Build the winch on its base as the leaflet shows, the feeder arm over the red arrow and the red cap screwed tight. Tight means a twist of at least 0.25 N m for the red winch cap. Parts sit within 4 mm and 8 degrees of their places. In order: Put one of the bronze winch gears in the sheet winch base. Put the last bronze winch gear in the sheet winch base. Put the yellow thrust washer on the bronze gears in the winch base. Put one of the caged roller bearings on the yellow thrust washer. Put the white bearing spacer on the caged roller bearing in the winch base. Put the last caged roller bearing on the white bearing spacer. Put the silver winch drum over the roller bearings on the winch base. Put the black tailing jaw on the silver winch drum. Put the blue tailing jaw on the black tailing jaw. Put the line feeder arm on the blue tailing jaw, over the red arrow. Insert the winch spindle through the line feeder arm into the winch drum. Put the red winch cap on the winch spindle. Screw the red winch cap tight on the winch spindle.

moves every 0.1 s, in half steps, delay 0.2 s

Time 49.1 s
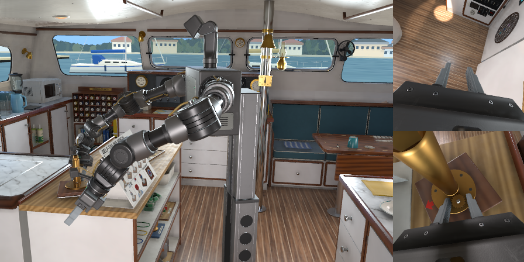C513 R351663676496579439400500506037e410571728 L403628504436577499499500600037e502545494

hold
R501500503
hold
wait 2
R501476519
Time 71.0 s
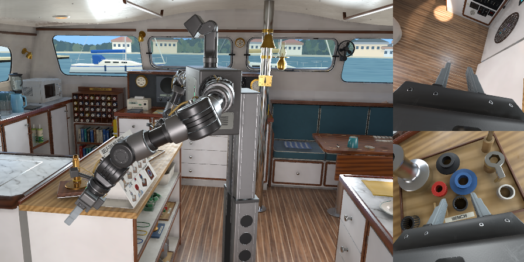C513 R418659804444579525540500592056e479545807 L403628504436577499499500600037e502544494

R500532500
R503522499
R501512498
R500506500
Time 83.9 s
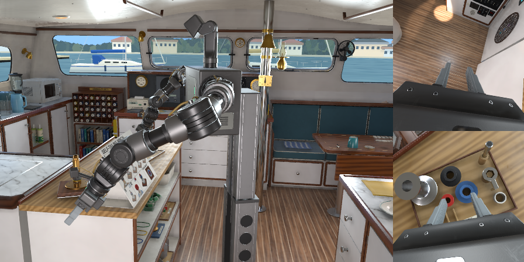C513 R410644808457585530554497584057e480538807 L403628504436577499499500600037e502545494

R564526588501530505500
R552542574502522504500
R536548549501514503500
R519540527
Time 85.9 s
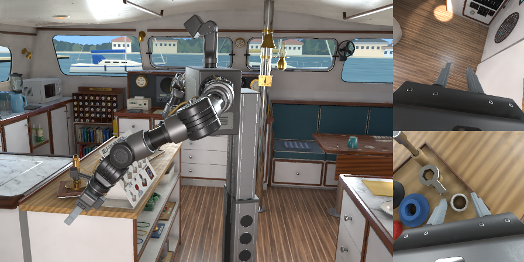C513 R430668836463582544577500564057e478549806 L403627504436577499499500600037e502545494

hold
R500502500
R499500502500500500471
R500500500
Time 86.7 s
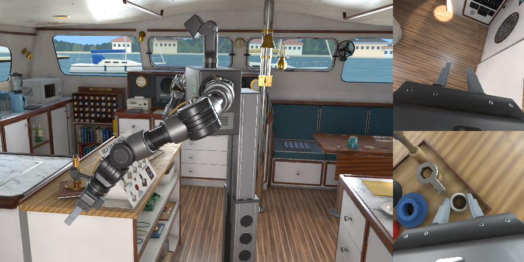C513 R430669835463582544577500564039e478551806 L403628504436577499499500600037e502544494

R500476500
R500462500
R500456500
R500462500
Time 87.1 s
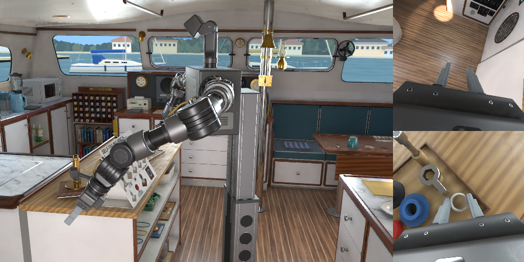C513 R430666835463582544577500564039e478549806 L403627504436577499499500600037e502544494

R500476500
R500490500
R499496502
hold
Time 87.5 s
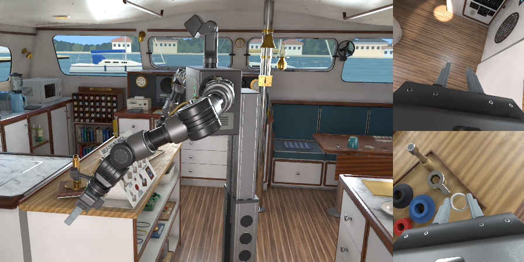C513 R430659835463582544577500564039e480543807 L403628504436577499499500600037e502545494

hold
R499470497
R496438491500496500500
R487414474500488500500e535432504
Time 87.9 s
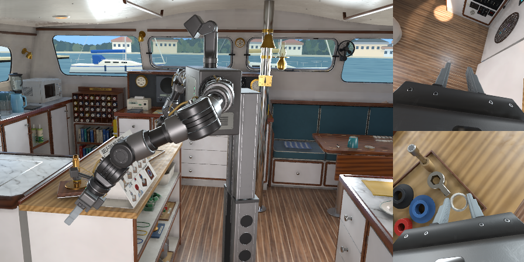C513 R430659835463582544577500564039e480542807 L403628504436577499499500600037e502544494

R475410451500480500500
R463424428500472500500
R456446412500464500500
R451462405500460500500
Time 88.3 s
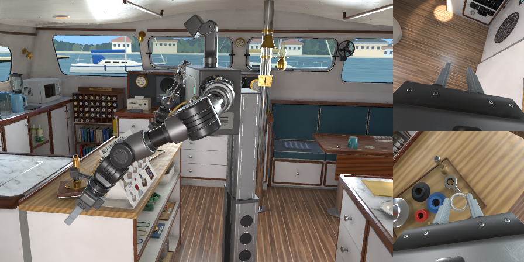C513 R426642828459582540570500571039e486530808 L403627504436577499499500600037e502544494

R450470404500460500500
R451474405498462499500
R454474404498462499500
R454472404500460500500
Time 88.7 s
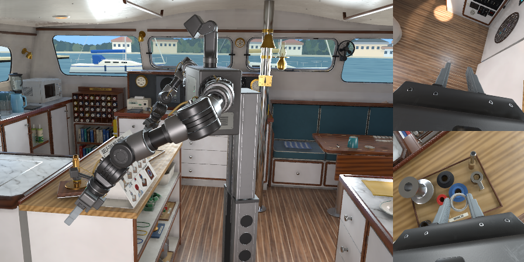C513 R417634809450582528548499588039e488526808 L403628504436577499499500600037e502544494

R453472401499460502500
R453472401497460501500
R454472404498460499500
R456474405500462500500
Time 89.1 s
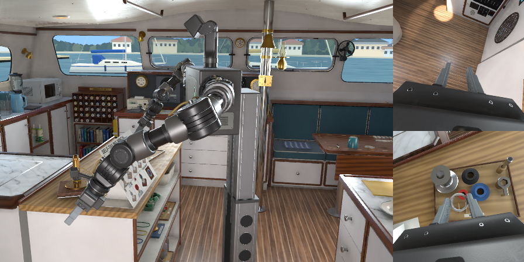C513 R407628789444582513522500598039e486528808 L403628504436577499499500600037e502544494

R456474405500462500500
R455472402500462500500
R455470402500460500500
R457474403498462499500
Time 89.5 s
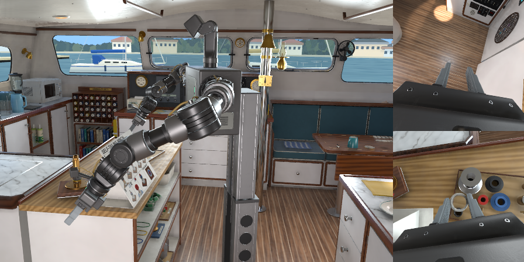C513 R398623769443582497494500600039e481534807 L403627504436577499499500600037e502544494

R457474403498462499500
R456472405500462500500
R458472406500460500500
R459472404500462500500e427542467
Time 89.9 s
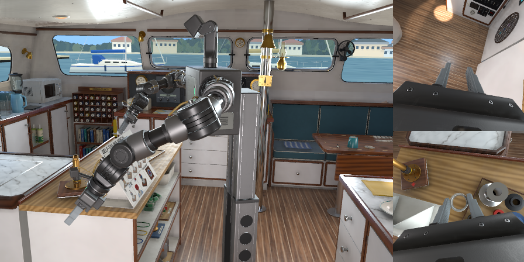C513 R389617749446582481467500594039e472544805 L403627504436577499499500600037e502544494

R460472402500462500500
R459470404500462500500
R460472402500460500500
R459472404500460500500
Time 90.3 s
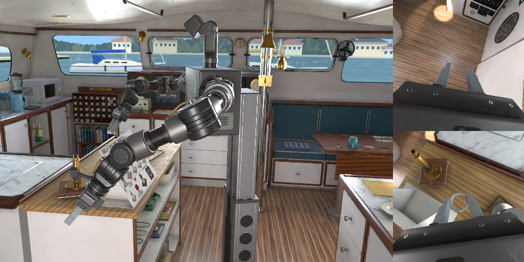C513 R381611729453582467442500582039e457554798 L403627504436577499499500600037e502545494

R459472404500462500500
R460472405500462500500
R463474404500462500500e421490426
R463474404500462500500e425472426
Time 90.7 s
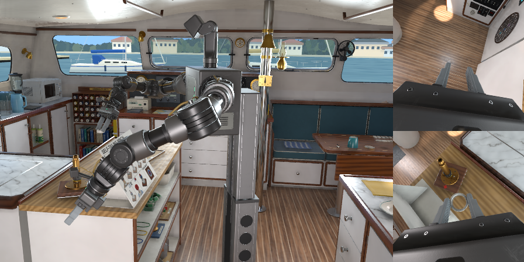C513 R372605710464582455422500562039e439559786 L403627504436577499499500600037e502545494

R461478408500462500500e433458428
R466512420500468500500
R470548432499476502500
R474572438
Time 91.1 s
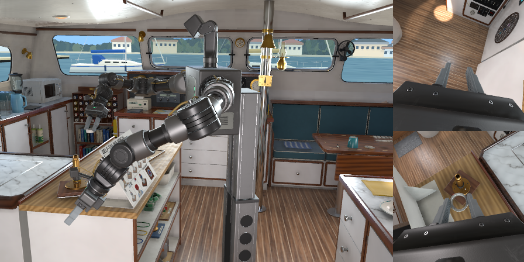C513 R364601690478582447408500539039e424554770 L403628504436577499499500600037e502544494

R470572441499496502500
R468554432
R464530426
R474522441
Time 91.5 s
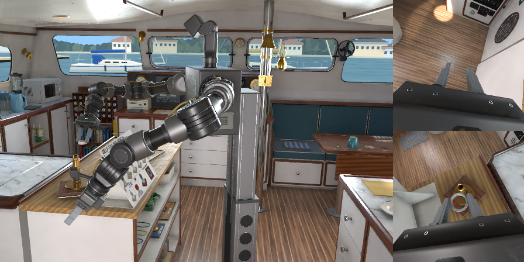C513 R358614677483582445405500530039e416558757 L403627504436577499499500600037e502544494

R485526466
R494526490
R499520502
R501516505
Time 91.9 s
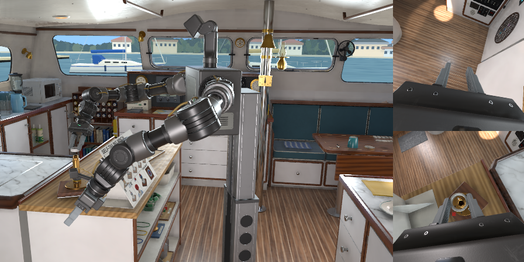C513 R353620666482582446405500531039e412561745 L403628504436577499499500600037e502544494

R501514503
R500510500
hold
hold
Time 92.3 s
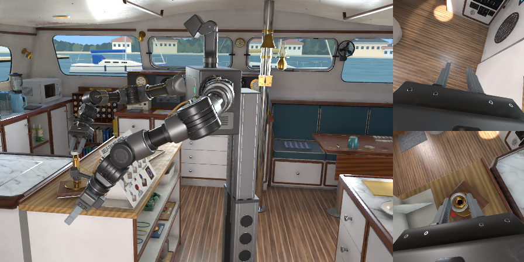C513 R353623667482582445405500531039e412563744 L403627504436577499499500600037e502544494

hold
hold
hold
hold
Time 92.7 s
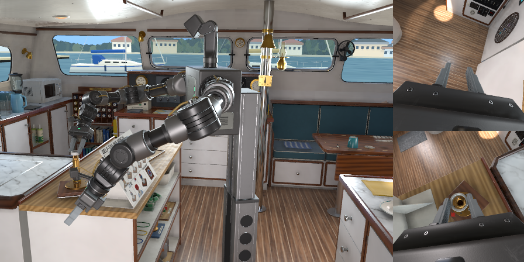C513 R353623667482582446405500531039e412563744 L403628504436577499499500600037e502544494

hold
R502498501
hold
hold
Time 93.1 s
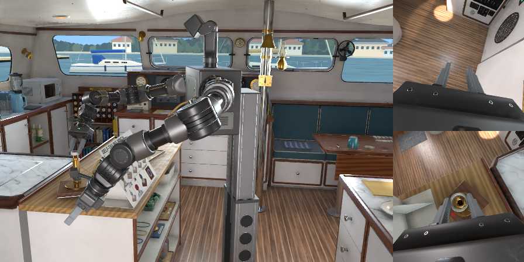C513 R353623667482582446405500531039e412563744 L403628504436577499499500600037e502544494

hold
R500512500
R500522500
R500530500
